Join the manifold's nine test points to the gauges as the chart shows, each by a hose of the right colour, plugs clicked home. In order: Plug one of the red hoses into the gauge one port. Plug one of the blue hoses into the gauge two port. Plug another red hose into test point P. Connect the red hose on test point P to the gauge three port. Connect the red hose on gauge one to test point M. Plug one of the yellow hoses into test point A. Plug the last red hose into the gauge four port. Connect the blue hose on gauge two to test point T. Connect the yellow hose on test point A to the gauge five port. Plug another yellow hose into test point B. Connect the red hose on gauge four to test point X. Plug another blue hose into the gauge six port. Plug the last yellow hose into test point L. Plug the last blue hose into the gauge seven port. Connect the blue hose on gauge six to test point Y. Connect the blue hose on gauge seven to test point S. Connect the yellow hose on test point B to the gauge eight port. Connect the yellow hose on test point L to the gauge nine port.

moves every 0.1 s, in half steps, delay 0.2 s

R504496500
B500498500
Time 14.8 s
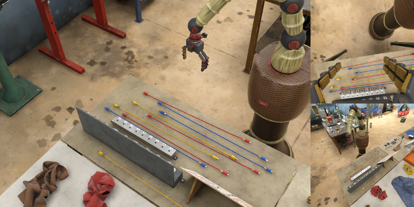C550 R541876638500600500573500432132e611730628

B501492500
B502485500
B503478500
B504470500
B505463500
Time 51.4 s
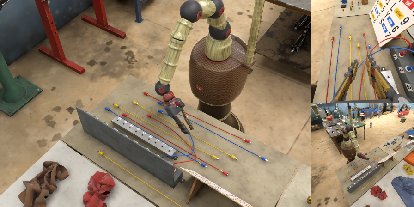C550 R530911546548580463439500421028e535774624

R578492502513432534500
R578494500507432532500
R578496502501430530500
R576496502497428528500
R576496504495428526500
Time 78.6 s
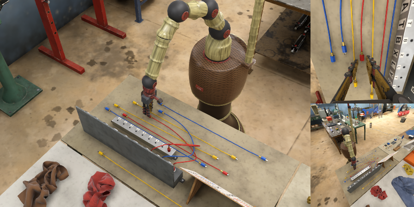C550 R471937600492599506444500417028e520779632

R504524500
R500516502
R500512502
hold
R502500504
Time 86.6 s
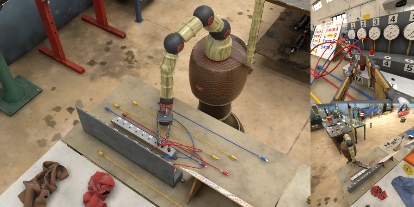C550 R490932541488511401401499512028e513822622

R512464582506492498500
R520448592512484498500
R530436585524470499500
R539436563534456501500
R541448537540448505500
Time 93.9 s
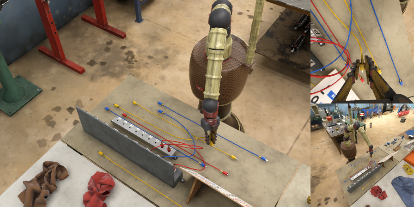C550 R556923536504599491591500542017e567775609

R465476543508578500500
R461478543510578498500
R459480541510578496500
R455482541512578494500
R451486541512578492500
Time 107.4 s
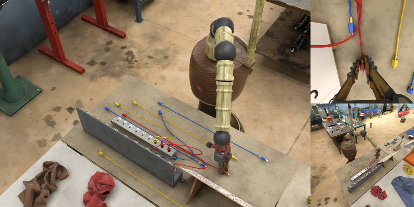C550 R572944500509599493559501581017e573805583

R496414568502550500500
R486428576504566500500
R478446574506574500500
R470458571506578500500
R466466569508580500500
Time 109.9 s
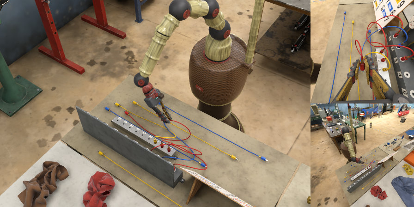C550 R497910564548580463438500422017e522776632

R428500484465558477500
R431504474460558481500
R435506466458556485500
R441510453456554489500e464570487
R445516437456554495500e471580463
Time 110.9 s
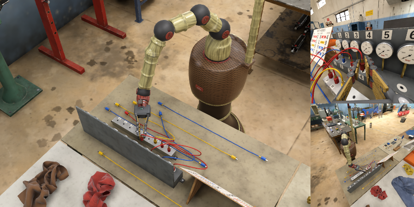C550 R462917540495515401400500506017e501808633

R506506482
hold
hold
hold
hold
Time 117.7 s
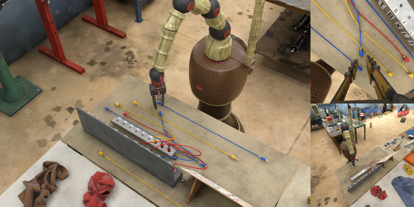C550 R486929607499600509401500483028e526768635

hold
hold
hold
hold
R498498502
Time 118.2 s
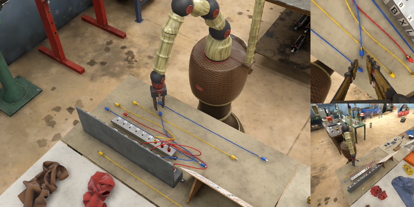C550 R487932608499599510401500483028e525771633

hold
hold
hold
R500500496502500500540
R500506492502500500540
R500508488500500500540
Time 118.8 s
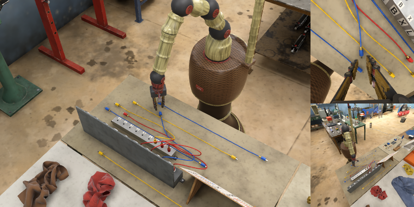C550 R486932608499599510401500483028e524771633

R502510490500500500540
R502510490500500500537
R502510490
R502508488
R502510490
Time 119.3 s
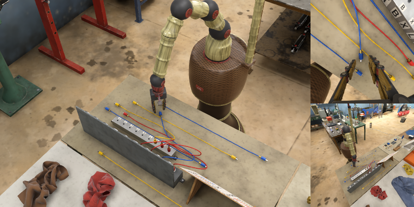C550 R486935605499599511401501483048e523774629

R502512490
R502512490
R500512490
R500514492
R502516498
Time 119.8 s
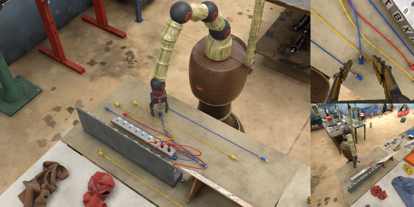C550 R487939601499599511401501483069e522777626

R502518502
R500518502
R500514502
hold
hold
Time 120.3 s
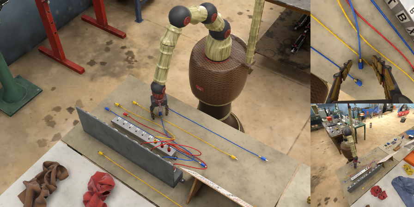C550 R487944600499599511401500483069e521781624

hold
hold
R500498502
hold
hold
R502498504
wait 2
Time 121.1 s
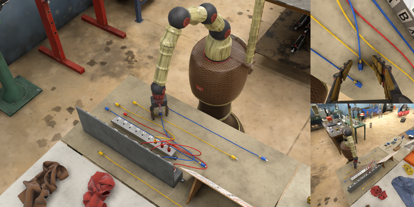C550 R487945600499599511401500483069e520782623

hold
hold
R500500502
R500502502
R500496502
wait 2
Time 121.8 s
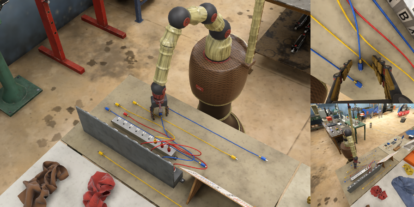C550 R487945600498599511401500483069e520782623

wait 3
R502498502500500500460
R502498502500500500460
R500498502500500500460
hold
hold
R502498502500500500460
R502498502500500500460
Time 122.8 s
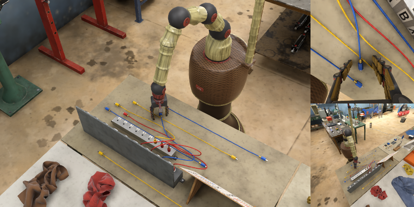C550 R487945600498599511401500483068e520782623

R504500504500500500460
R504500504500500498460
R504500504500500498462
hold
hold
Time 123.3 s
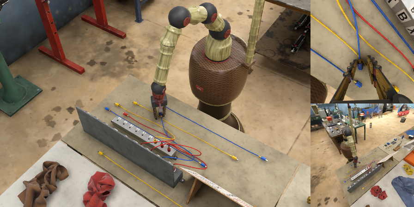C550 R487945600498599511401500484029e520782624

hold
hold
R500496502
R500476500498498500500
R500452500496498500500
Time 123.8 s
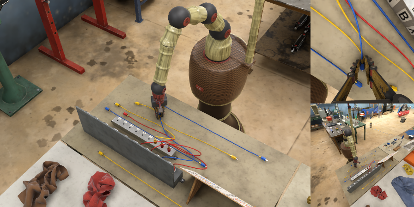C550 R487945600498599511401500483017e520782623

R496424496488492500500
R494408492478486495500
R490414488470482491500
R488432488466480489500
R486446486464480487500
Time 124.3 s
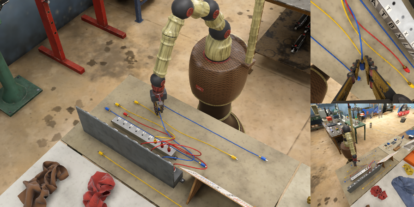C550 R486931599499600501403499477017e526770632

R484454482458480483500
R481460478452482481500
R481466478446490479500
R481470476445498477500
R481478476443506477500
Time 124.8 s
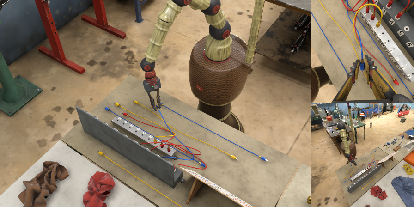C550 R483917594515593467408500460017e523766647

R481484474444516479500
R483490472444526481500
R485494470444532485500
R487504462446538489500
R487514452450542493500
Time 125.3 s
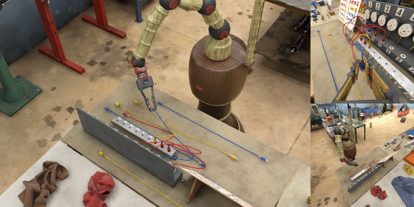C550 R477911586526561425405500468017e508778656

R487526436454542497500
R486536420458538499500
R488544412470530501500
R490546416480520502500
R496538434488512502500
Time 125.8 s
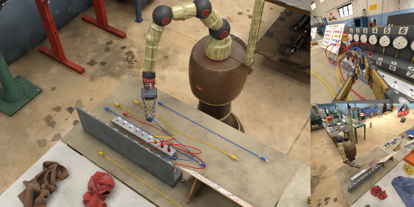C550 R473916571498521402400500502017e499801648

R499530456
R501514478
R502502494500502500500
hold
hold
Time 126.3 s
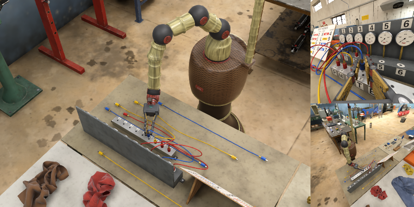C550 R471926555489511401401500511017e499817635

hold
hold
hold
R502496498
hold
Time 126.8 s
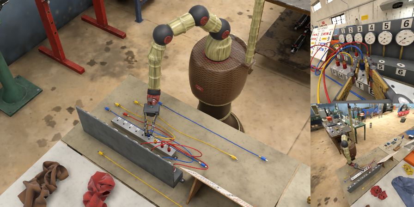C550 R471926555488511401401500512017e499817635

hold
hold
R500506504502500498500
R498514506506500498500
R500514504
R502510502
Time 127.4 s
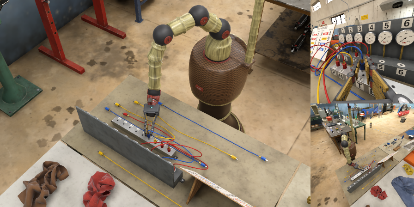C550 R471927554488512401401500512017e499817634

R502510502
R502510502
R504514502
R506520502
R506522502
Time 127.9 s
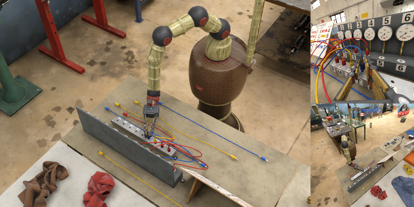C550 R470930555488513402401500512017e498819634

R506524502
R506524502
R506518502
hold
hold
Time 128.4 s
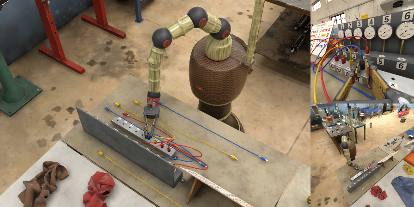C550 R471933555488511401401499512017e497823634

R504510502
R504504500
R502498500
R502494500
hold
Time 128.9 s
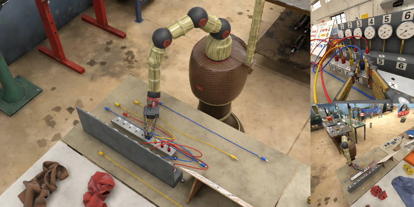C550 R470932555488512401401500512017e497822634

hold
R502494500500500500511
hold
hold
Re516512510
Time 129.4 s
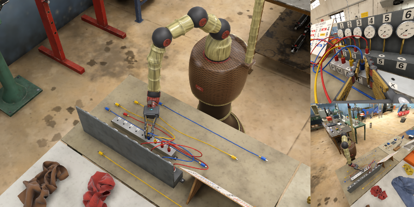C550 R470932555488514402401500512017e498821634

Re516512510
hold
hold
hold
R504496514
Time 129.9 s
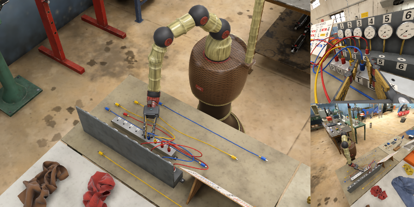C550 R470932555488514402401500512028e500821635

R507490536
R509480562502498500500
R508466582504496498500
R502454594510490498500
R494444598516484498500
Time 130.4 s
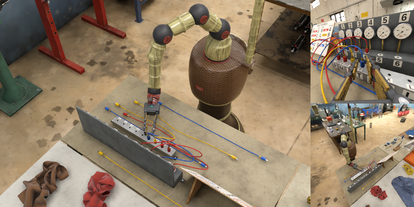C550 R471930562489515402401500512028e499818640

R480442594524478499500
R466450585534474499500
R452460573542468501500
R443472563546466505500
R437482555550464509500
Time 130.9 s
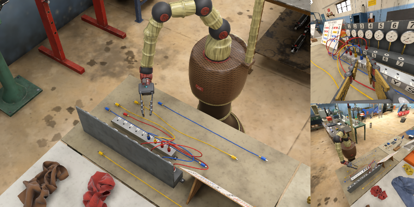C550 R467918587503533406400500497028e499797661

R437488551550464511500
R433492546550464515500
R435496544548464519500
R435498542546466521500
R435502544545466525500
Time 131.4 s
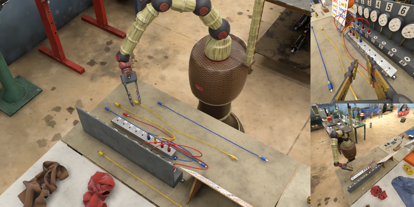C550 R451914602525571434406500465028e499785663

R433504546545464527500
R435508546541464531500
R437514547539466533500
R437520549537466535500
R441534547533468535500
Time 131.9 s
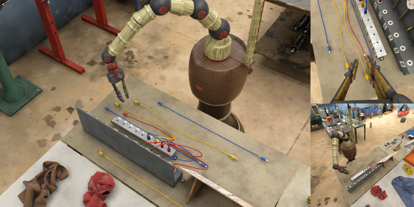C550 R433916615520595475422500437028e498786656

R447550541527470533500
R463556531521478525500
R480550516512488516500
R494536504506494510500
R500514500
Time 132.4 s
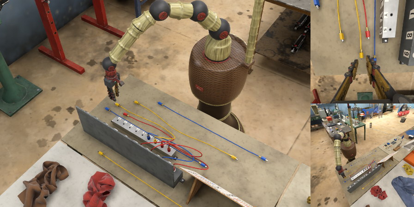C550 R417928627496600504442501419028e496791651

hold
hold
hold
hold
R518512492
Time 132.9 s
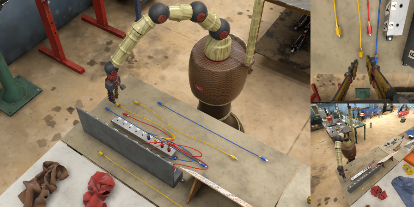C550 R416933627491599506444500417028e495793650

R532526487
R536534485
R526534487
R516532492498500500500
R506524500
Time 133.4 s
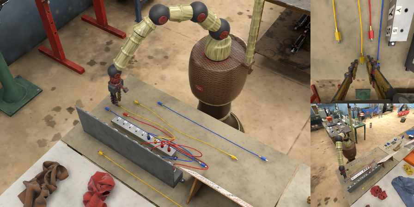C550 R421938625491599506444500417028e496795648

R504516502
R504512500
hold
hold
R504502500500500500472
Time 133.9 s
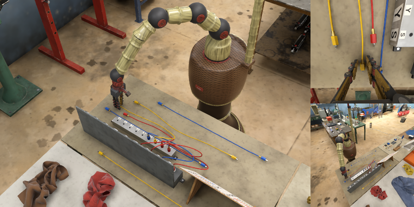C550 R422945624492599505444500417028e494798647

hold
hold
hold
hold
hold
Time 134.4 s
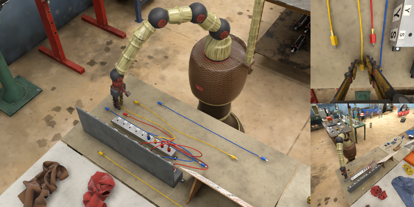C550 R422945624491600505444499417028e494799647

hold
hold
hold
hold
R506496502
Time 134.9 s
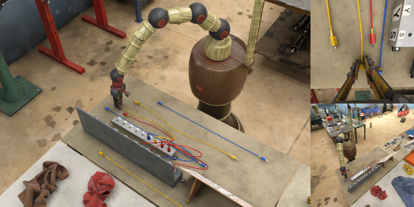C550 R422945624491599505444499417017e494799647

R506474500502500498500
R506446494500502496500
R509414478492510488500
R519404464484520480500
R521408446477528471500
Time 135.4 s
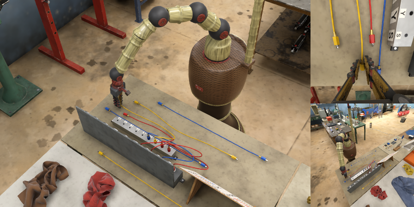C550 R423940623492600505443500418017e496795647

R528424435469532465500
R530440427461534465500
R532452427457538465500
R536462429453538467500
R536468431451538471500
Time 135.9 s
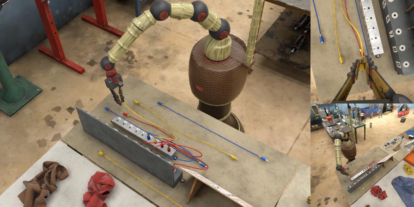C550 R429919609516597481425500434017e497789651

R536474433449540475500
R536480433448540479500
R536486433446538483500
R536490431444538487500
R536498425444538489500
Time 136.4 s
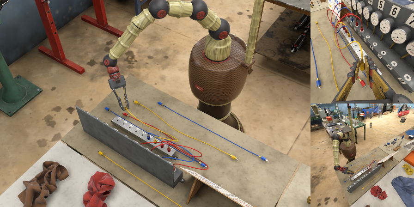C550 R439912590525572435406500465017e496790656

R532504419446538493500
R526512407450534497500
R518520396456532501500
R510530394466526501500
R504534400476518501500
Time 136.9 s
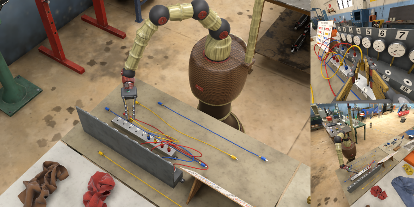C550 R447912568503530405400500497017e495801651

R500532420486512502500
R497526446
R501514474498504502500
hold
hold
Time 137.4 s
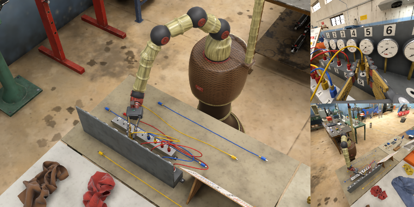C550 R447921544489511401401500511017e496819635

hold
R500498500
R500500502498500500500
R500504504496500500500
R500508506
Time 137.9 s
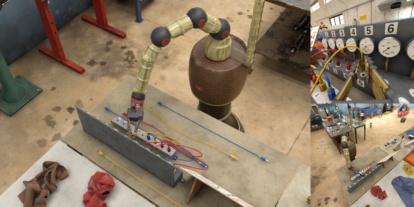C550 R447921543488511401401500512017e496820634

R500508504498500500500
R502510502
R504510500
R504510500
R504516502
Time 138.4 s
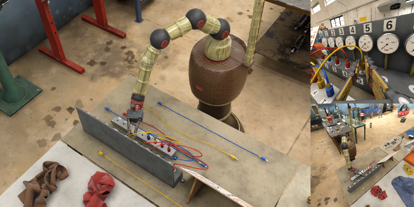C550 R447924544488509401401500512017e495824634

R506520502
R506524502
R506524502
R506526502
hold
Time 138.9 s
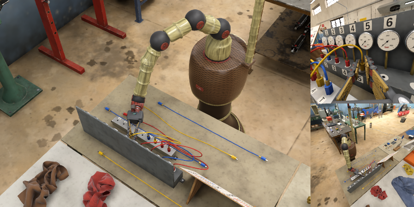C550 R447926544488507401401500512017e494827634

hold
R506514502
R504506502
R502500502
R502496502
